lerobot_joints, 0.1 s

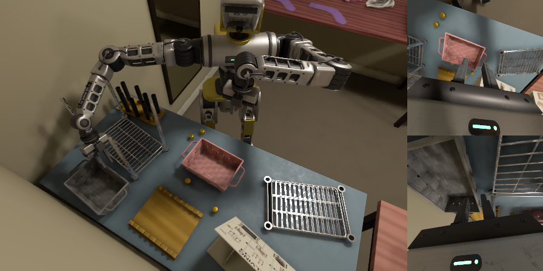R joints 86 92 -109 72 125 -53 90, 382 -592 111, 40 23 -89, -77 61 -19, 26. L joints 107 9 -79 98 109 -100 -117, 339 -34 350, 0 0 -100, 49 87 0, 32. Torso joints 456. Base. Camera 869 -174 986, -57 1 -82, 5 100 -2
{"right_j1.pos": 86.0, "right_j2.pos": 92.1, "right_j3.pos": -109.4, "right_j4.pos": 71.7, "right_j5.pos": 124.6, "right_j6.pos": -53.2, "right_j7.pos": 90.3, "right_grip.pos": 24, "left_j1.pos": 107.2, "left_j2.pos": 8.8, "left_j3.pos": -79.3, "left_j4.pos": 97.9, "left_j5.pos": 109.0, "left_j6.pos": -100.4, "left_j7.pos": -117.1, "left_grip.pos": 29, "t1.pos": 455.6, "forward.pos": 0.0, "left.pos": 0.0, "turn_left.pos": 0.0}

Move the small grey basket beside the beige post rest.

{"right_j1.pos": 83.2, "right_j2.pos": 88.7, "right_j3.pos": -111.5, "right_j4.pos": 69.6, "right_j5.pos": 128.3, "right_j6.pos": -49.1, "right_j7.pos": 88.6, "right_grip.pos": 24, "left_j1.pos": 107.2, "left_j2.pos": 8.8, "left_j3.pos": -79.3, "left_j4.pos": 97.9, "left_j5.pos": 109.0, "left_j6.pos": -100.4, "left_j7.pos": -117.1, "left_grip.pos": 29, "t1.pos": 455.6, "forward.pos": -0.2, "left.pos": 0.0, "turn_left.pos": 0.0}
